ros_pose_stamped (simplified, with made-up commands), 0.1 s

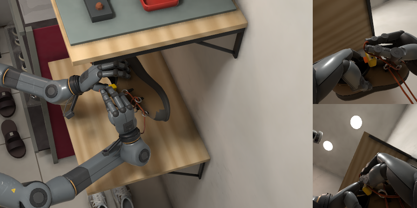R 581 -106 331, -20 91 37, 3 -37 93, 0, tips 19 37 124, 24 54 126, 6 52 125, -14 43 56. L 653 -59 305, 94 -30 -18, -19 -1 -98, 57, tips 12 -7 123, 26 -77 124, 6 -82 124, -16 -86 121. Camera 324 -1005 1558, 25 53 -81, 93 -36 5
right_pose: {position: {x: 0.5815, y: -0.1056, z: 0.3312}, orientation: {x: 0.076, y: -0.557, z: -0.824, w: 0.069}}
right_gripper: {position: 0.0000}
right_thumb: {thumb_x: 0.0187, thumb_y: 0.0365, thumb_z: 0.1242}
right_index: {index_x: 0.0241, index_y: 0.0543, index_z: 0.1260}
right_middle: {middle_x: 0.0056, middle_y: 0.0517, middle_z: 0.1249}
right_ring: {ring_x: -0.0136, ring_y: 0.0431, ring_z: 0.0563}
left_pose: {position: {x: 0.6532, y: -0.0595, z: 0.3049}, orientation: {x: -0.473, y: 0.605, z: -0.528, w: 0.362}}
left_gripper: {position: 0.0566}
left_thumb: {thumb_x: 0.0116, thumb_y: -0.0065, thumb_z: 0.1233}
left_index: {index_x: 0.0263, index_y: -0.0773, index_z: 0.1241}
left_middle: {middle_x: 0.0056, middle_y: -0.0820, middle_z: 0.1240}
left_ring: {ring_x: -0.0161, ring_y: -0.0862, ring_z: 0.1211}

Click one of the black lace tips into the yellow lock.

right_pose: {position: {x: 0.5795, y: -0.1052, z: 0.3310}, orientation: {x: 0.078, y: -0.557, z: -0.824, w: 0.069}}
right_thumb: {thumb_x: 0.0171, thumb_y: 0.0350, thumb_z: 0.1222}
right_index: {index_x: 0.0246, index_y: 0.0603, index_z: 0.1249}
right_middle: {middle_x: 0.0056, middle_y: 0.0612, middle_z: 0.1234}
right_ring: {ring_x: -0.0136, ring_y: 0.0415, ring_z: 0.0634}
left_pose: {position: {x: 0.6541, y: -0.0583, z: 0.3057}, orientation: {x: -0.476, y: 0.602, z: -0.528, w: 0.363}}
left_gripper: {position: 0.0420}
left_thumb: {thumb_x: 0.0210, thumb_y: -0.0598, thumb_z: 0.1075}
left_index: {index_x: 0.0247, index_y: -0.0530, index_z: 0.1178}
left_middle: {middle_x: 0.0056, middle_y: -0.0705, middle_z: 0.1222}
left_ring: {ring_x: -0.0151, ring_y: -0.0784, ring_z: 0.1203}
